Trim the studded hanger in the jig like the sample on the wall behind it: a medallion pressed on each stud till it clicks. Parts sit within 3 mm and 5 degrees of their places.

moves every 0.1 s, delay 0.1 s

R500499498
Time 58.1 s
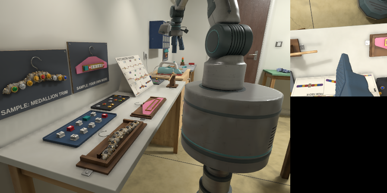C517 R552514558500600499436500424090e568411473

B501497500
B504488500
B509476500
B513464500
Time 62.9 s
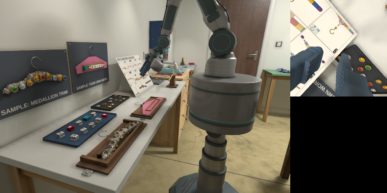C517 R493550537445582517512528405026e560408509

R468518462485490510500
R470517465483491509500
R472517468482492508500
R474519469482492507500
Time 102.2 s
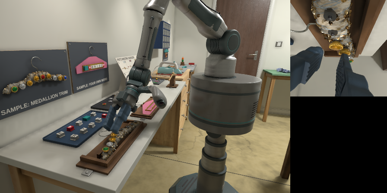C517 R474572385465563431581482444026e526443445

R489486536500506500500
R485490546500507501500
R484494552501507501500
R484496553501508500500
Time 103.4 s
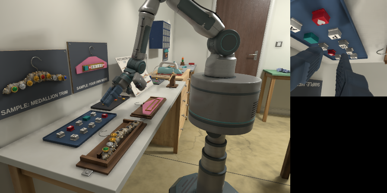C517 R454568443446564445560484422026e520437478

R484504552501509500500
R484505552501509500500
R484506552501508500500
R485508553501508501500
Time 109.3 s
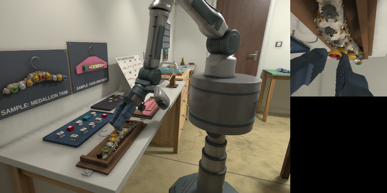C517 R475573391452563440567483428019e529441443

R501506500
R502506500
R502507500
R502510500
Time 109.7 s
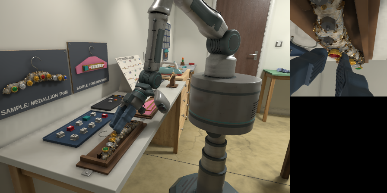C517 R475576391451563439567483428019e527443442

R501514500
R501514500
hold
hold
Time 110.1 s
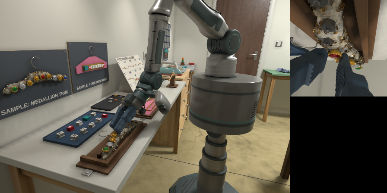C517 R475576391450562439567483428019e526445441

R501506500501500499500
R502500500500500500510
R502498500500500500507
hold
hold
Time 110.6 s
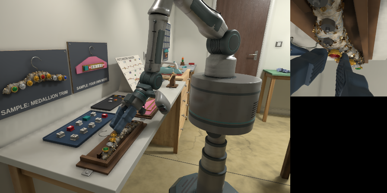C517 R475576391450562439567484428021e527444442

R502497501
R502491500
R502484501
R501480510500502500500
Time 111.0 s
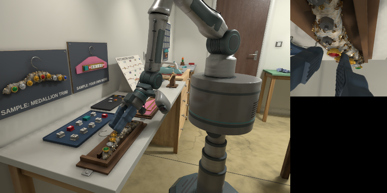C517 R475575391450562439567484428026e527443442

R499481524500504500500
R497485539500506500500
R495489551500508500500
R495493556501509500500
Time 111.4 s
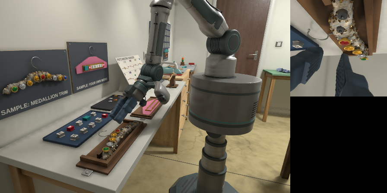C517 R475568400447562442564483425026e529436448

R495495557501510500500
R495497557501510500500
R495498557501510500500
R495499557501509500500
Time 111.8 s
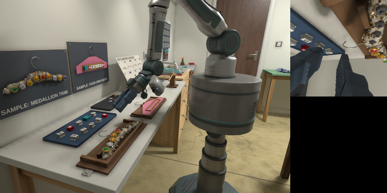C517 R472566422441562449554484417026e527433461

R496499557501509499500
R496500558501510499500
R496501558501510500500
R496502557501510500500
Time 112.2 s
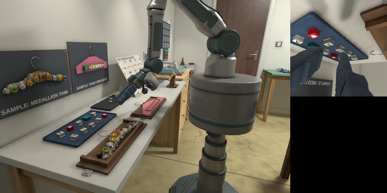C517 R470566446435564458542484411026e525431475

R495502557501510500500
R495503557501510500500
R496504557501510500500
R496504557501510500500
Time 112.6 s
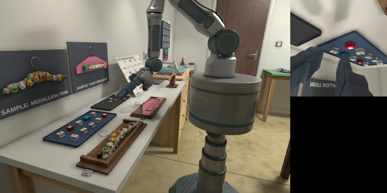C517 R468568469430564467530485406026e524432490

R496505557501509500500
R496507557501509500500
R496508557501510499500
R496510556501510499500
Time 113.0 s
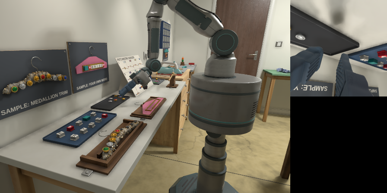C517 R465571492427564477518485403026e524435505

R496512554501509500500
R497515545501508500500
R498515532501506500500
R500512517
